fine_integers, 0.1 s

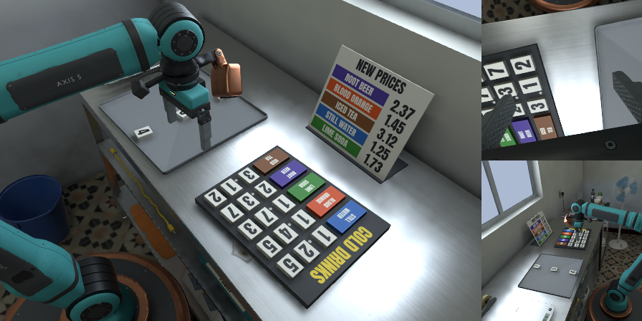R 372 -81 177, 0 -1 -100, -2 100 -1, 110. Camera 32 -649 730, 46 54 -70, 76 -65 0
37184,-8076,17717,-358,31406,-94,11000

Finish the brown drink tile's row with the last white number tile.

37202,-5142,21429,-367,31428,9,11000
